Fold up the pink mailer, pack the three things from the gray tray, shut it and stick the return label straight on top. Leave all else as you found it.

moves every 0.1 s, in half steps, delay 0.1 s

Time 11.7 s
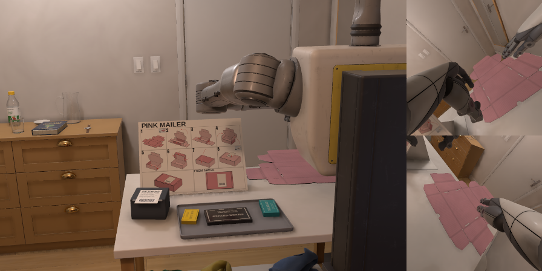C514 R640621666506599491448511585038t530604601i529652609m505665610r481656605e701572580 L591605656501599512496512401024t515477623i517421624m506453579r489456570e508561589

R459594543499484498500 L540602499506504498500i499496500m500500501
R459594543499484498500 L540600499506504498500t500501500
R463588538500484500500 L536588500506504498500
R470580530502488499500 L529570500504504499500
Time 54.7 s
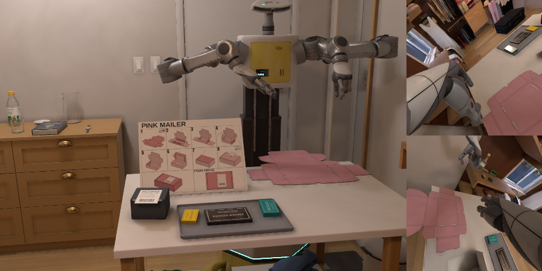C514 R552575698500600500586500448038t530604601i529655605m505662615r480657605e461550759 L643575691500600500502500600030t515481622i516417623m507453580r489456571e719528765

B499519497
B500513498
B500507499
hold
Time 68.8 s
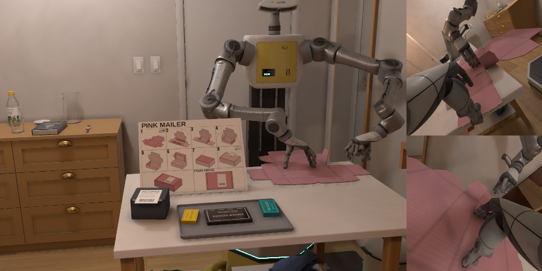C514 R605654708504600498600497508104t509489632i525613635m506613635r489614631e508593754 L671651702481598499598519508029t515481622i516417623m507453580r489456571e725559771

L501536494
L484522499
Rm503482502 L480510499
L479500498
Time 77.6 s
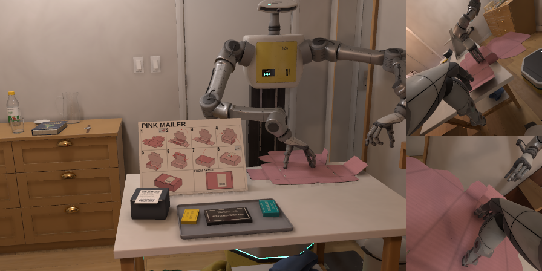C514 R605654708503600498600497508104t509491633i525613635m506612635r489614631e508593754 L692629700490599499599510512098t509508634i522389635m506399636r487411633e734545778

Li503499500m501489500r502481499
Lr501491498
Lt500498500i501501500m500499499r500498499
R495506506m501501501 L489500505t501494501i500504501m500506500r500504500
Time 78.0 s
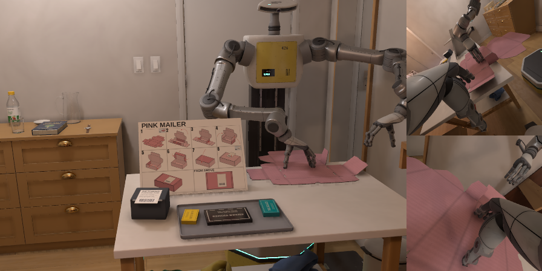C514 R605654708503600498600497508104t509491633i525613635m506613635r489614631e508593754 L692629700490599499599510512104t509509633i525388635m507389636r489390631e734545778

R495484506 L474500511t501491501i500507501m500510500r500509500
R485458506502502506500 L464502518500502500500t502490500i500510500m500510500r500510500
R470434509501504504500t500498500m500499500 L460498523t502490500i500511500m500511500r500511500
R441434516501508502500t499497500m499499499 L458498524t502490500i500509500m500511500r500511500
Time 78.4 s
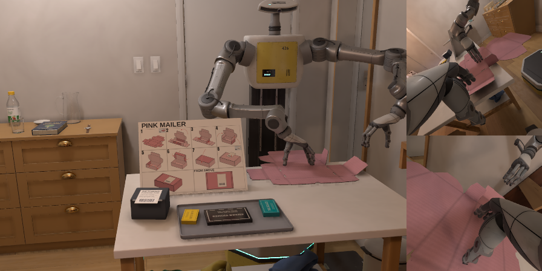C514 R602647709500600499600500506104t509493633i525613635m507614636r489614631e503590753 L686630703490599499599510511080t511497634i525400636m507402635r489402631e735544779

R417448521500514500500 L457498522t502490500i500509500m500511500r500511500e498496497
R402460519502516499500t500499500 L459502521t502489500i500510500m500511500r500511500e497498495
R400464520503516501500 L458502519500502500500t502490500i500510500m500511500r500511500e495498493
R400462520503518501500 L460504520t502490500i500510500m500511500r500510500
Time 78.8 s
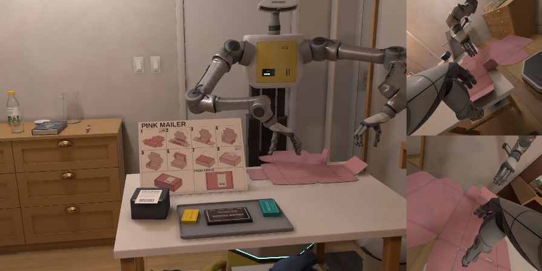C514 R586639712501600499600499498104t509490633i525613635m506613635r489614631e490586758 L678630706490599499599510511058t513486634i525410636m507414636r489415631e735543779

R401460522501518502500 L460502520t502491501i500510500m500505500r500505500
R399460523501516502500 L461502522499500498500t500498500i500505500m500504500r500503500
R399460523500516500500 L461502522t500497500i500506500
R401462522502518499500 L460502520500502500500i500502499
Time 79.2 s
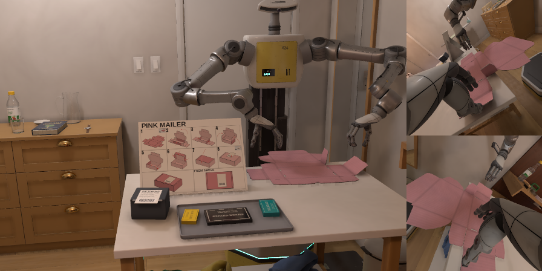C514 R566630716500600499599500486104t509490633i525613635m506613635r489614631e473579769 L671631710491600499599509510040t514478634i525420636m507422636r489422631e735542779

R400462520503518501500 L459500518t501490498i500506499m500503499
R401462522501516502500 L460502520t500499500i500501500m500501500
R403460521500516500500 L460502523t500501500m500499500e491496487
R403460521500516500500 L460502523t499503501m500499500
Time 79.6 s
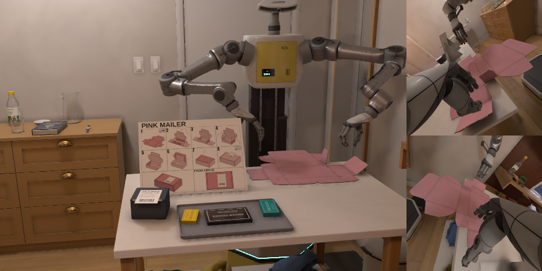C514 R546623720500600499596500474104t509490633i525613635m506613635r489614631e457568782 L662631714491600499599509510032t515473634i525425635m507425635r489423631e735542778

R401460522501518502500 L460502520499502498500
R402462523501518502500 L460502520
R404462522503516501500 L462502519
R418468518503514501500 L463502520
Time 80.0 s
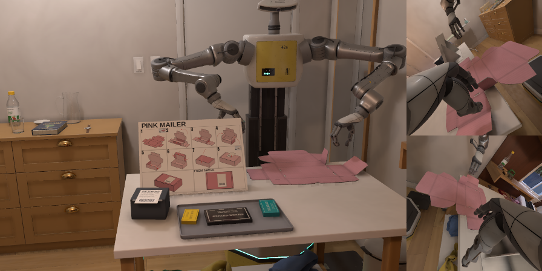C514 R525615724500600499592499462104t509490633i525613635m506613635r489614631e446551796 L654632717492600499599509509035t514475634i525424636m507424635r489423631e733541776

R437474514501512502500 L463502520
R464484508 L461502522500502500500e488496482
R486492505500502500500 L461502522
R497498502 L463502520
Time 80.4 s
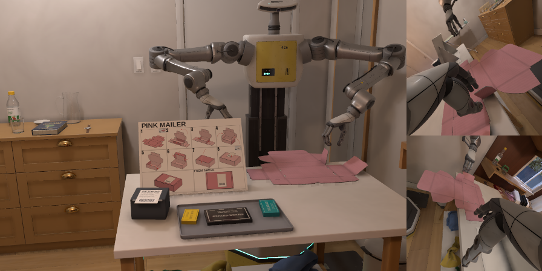C514 R514610726500600500590500456104t509490633i525613635m506613635r489614631e442537805 L645633722492600499599508508035t514475634i525424636m507424635r489423631e730540772

L466502518
L476502514
hold
L499498503
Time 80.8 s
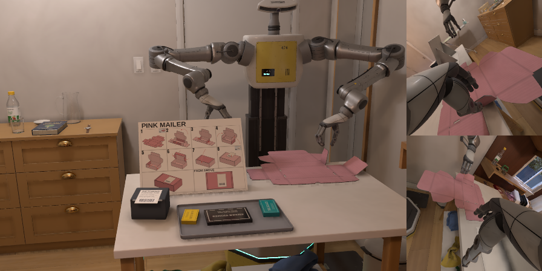C514 R514610726500600500590500456104t509490633i525613635m506613635r489614631e442537805 L640633724492600500599508508035t514475634i525424636m507424635r489423631e729540770

L501498502500500500500
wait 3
L502498503
R501500502 L505498504
hold
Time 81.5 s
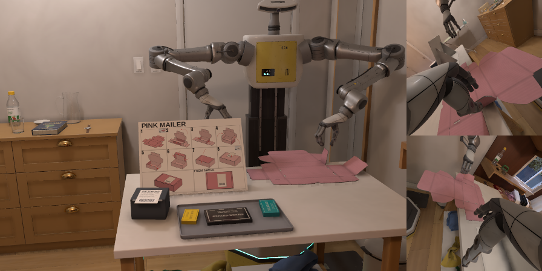C514 R514610726500600500590500456104t509490633i525613635m506613635r489614631e442537805 L640633724492600500599508508035t514475634i525424636m507424635r489423631e729540770

hold
R499498503
hold
L499504503
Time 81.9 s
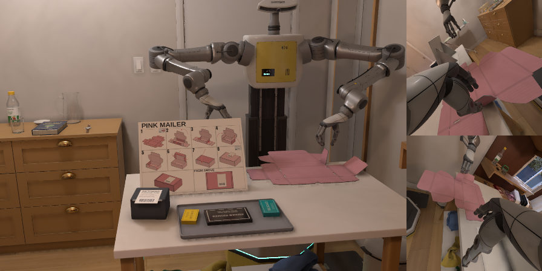C514 R514610726500600500590500456104t509490633i525613635m506613635r489614631e442537805 L640633724492600500599508508035t514475634i525424636m507424635r489423631e729540770

L499518503
L498532501
L496538501
L496538501
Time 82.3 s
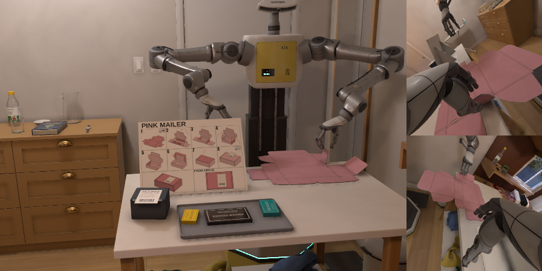C514 R513610726500600500590500456104t509490633i525613635m506613635r489614631e442537805 L640639724492600500599508508035t514475634i525424636m507424635r489423631e728544769

L497538502e489520491
L498532504
L498516501
hold
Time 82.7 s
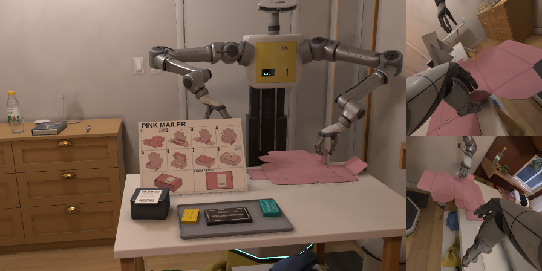C514 R513610726500600500590500456104t509490633i525613635m506613635r489614631e442537805 L639645724492600500599508508035t514475634i525424636m507424635r489423631e726547768

hold
Lt500498500i500501500r500501500
Lt501495500i500505500m500504500r500505500
Lt501494500m500505500r500505500
Lt501495500i500506500r500505500
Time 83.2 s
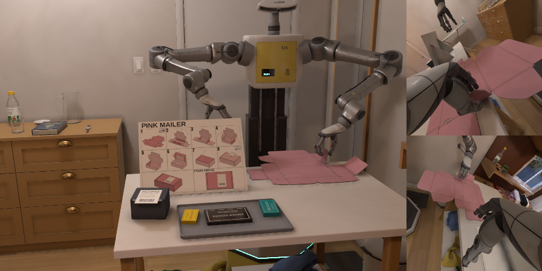C514 R513610726500600500590500456104t509490633i525613635m506613635r489614631e442537805 L639645724492600500599508508029t515472634i525427636m507426635r489426631e726548768

Lt501496500i500506500m500505500r500505500
Lt501496500i500506500m500505500r500505500
Lt501496500i500506500m500505500r500505500
Lt501496500i500506500m500505500r500505500
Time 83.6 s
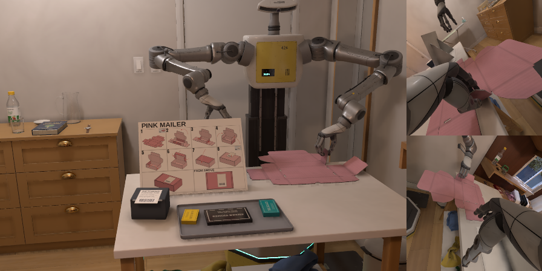C514 R513610726500600500590500456104t509490633i525613635m506613635r489614631e442537805 L639645724492600500599508508017t516466634i525434636m507432635r489432631e726548768

Lt501496500i500506500m500505500r500505500
Lt501496500i500506500m500505500r500505500
Lt501496500i500506500m500505500r500506500
Lt501496500i500505499m500505500r500506500
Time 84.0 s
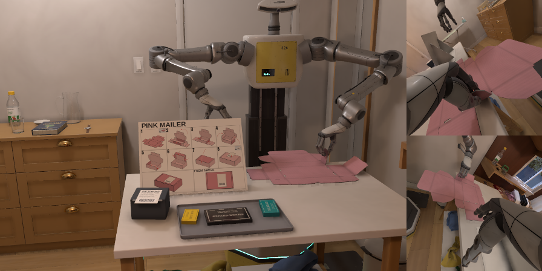C514 R513610726500600500590500456104t509490633i525613635m506613635r489614631e442537805 L639645724492600500599508508004t517461634i525442636m507439635r489439632e726548768

Lt501496500m500505500r500506500
Lt500498499i500503499m500501500r500505500
Lt501486495i498510497m500502498r500505500
Lt503474488i496516493m499505496r500505498
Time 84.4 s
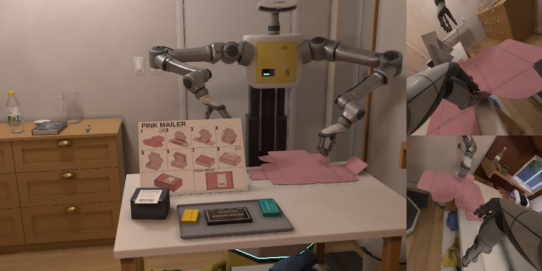C514 R513610726500600500590500456104t509490633i525613635m506613635r489614631e442537805 L639645724492600500599508508001t517460635i525444636m507443635r489444632e726548768

Lt504468485i495519491m499507496r500506497
Lt504469485r500507497
Lt503470486r500506497
Lt503469486
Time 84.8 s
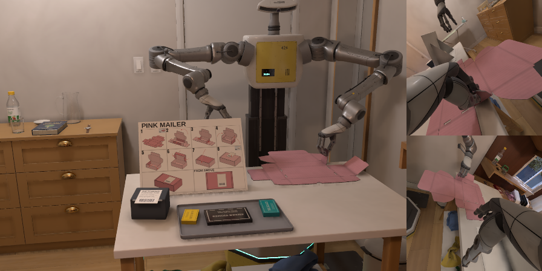C514 R513610726500600500590500456104t509490633i525613635m506613635r489614631e442537805 L639645724492600500599508508000t517459634i527446635m506445633r488445632e726548768

L515498490t503469486
L531498474500498500500t503469485
L543498463499494498500t503469485
L546500461499490496500t503469485m500505498
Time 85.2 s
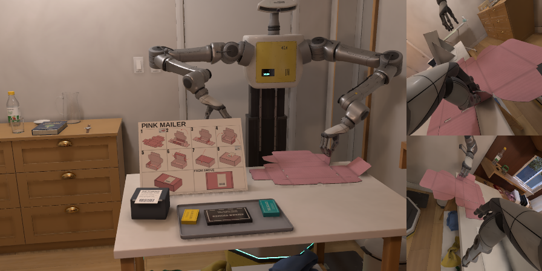C514 R513610726500600500590500456104t509490633i525613635m506613635r489614631e442537805 L643645720492600499599508509000t517459634i527446635m506444634r488444632e727548769

L540498470501484494500t503469485
L531498481503480493500t503469486
L517500493502478492500t503469486
L509500499500478493500t503469485r501508496e497480492
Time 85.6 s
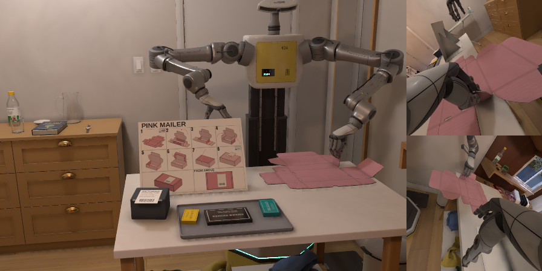C514 R514610726500600500590500456104t509490633i525613635m506613635r489614631e442537805 L650645715496600500598504520000t517459634i527446635m506444634r488444632e728547770

R501498502 L501500504499478496500t503469485
L496500505501478497500t503469485
L493500507501478497500t503469485r500507497
L488500508501476497500t503469485
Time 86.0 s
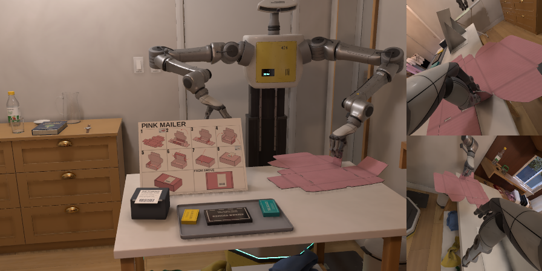C514 R513610726500600500590500456104t509490633i525613635m506613635r489614631e442537805 L650645715500600500594500535000t517459634i527446635m506444634r489444632e728544770

L484500509501476497500t503469485
L483500507501478497500t503469485
L480500506502478499500t503469485i493518491
L477500506500476500500t504469485
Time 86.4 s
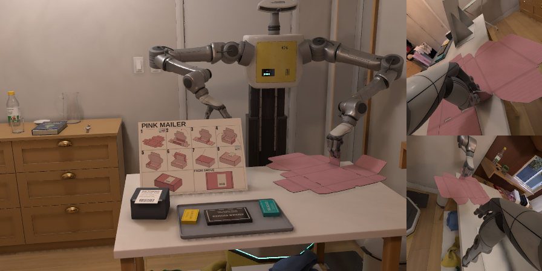C514 R514610726500600500590500456104t509490633i525613635m506613635r489614631e442537805 L647645716502600501587498549000t517459634i527446635m506444634r489444632e730553775

L477500506500476500500t504469485r500508496
L477498506500478500500t504469485
L476498504500478500500t504469485
L475500503498476501500t504469486
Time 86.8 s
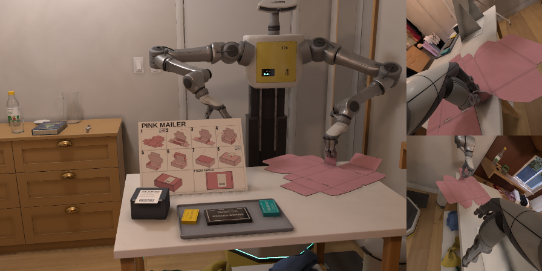C514 R514610726500600500590500456104t509490633i525613635m506613635r489614631e442537805 L642645716502600502578497563000t517459634i526446635m506444634r489444632e730562778

L474500501498476501500t504469486
L474498501500478500500t504469486r500507497
L474498501500480500500t504469486
L477500501500482500500t504469486
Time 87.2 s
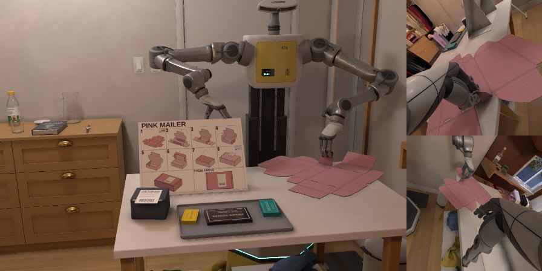C514 R514610726500600500590500456104t509490633i525613635m506613635r489614631e442537805 L637645716501600502566497575000t517459634i526446635m506444634r489444632e726572780

L484500501499488498500t504469486i494519491
Lt504469485
Lt504469486
Lt504469486i496519491r500508496
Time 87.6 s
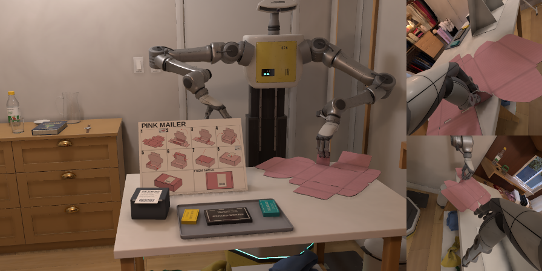C514 R513610726500600500590500456104t509490633i525613635m506613635r489614631e442537805 L634645716502600502561497579000t517459634i524446636m506444634r489444632e724576780

Lt503469486
Lt503469486
L498500501498496501500t503469486i497519491
L489500498498488501500t503470486
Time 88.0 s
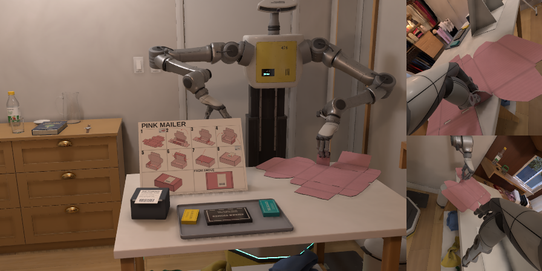C514 R513610726500600500590500456104t509490633i525613635m506613635r489614631e442537805 L634645716502600502561497579000t517458634i524445636m506444634r489445632e724576780

L481500496500482500500t503470485
L474498494500478500500t503470485
L471498493500476500500t503470486i498519491r500507497
L471500493500476500500t503470486e464530486
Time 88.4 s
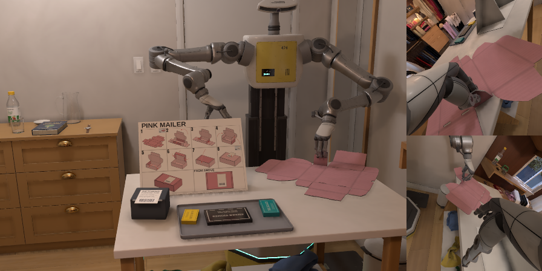C514 R513610726500600500590500456104t509490633i525613635m506613635r489614631e442537805 L629645715501600503549497587000t517458634i523445636m506444634r489445631e718583779

L471500493499476498500t502470486e463528484
L472498490497476499500t502470486
L473498489497476499500t502470486
L475500488500476500500t502470486
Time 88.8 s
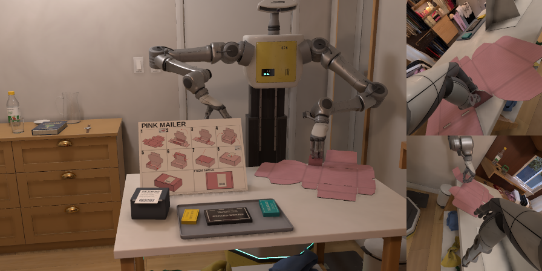C514 R513610726500600500590500456104t509490633i525613635m506613635r489614631e442537805 L624645713500600502535498594000t517458634i523445636m506444634r488445631e713587777

L475500488500478500500t502470486
L474498486499478498500t502470486
L474498484499476498500t502470486i498519491
L474498484500476500500t501470486
